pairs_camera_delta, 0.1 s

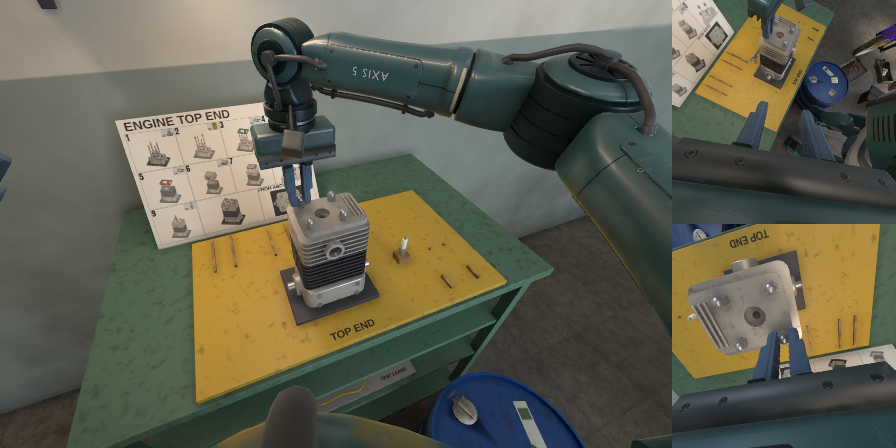R -60 -45 475, 0 75 66, -93 23 -27, 12. L -240 -31 193, 53 29 79, 60 53 -60, 40. Base. Head -7 41. Camera 512, 0 -75 -66

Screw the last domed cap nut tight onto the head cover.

R: position x=+0 y=+2 z=+1 rotation rx=+0.0 ry=+21.4 rz=+18.8 grip=-5 | L: position x=+0 y=+0 z=+0 | base forward=+0 left=+0 turn_left=+0.0
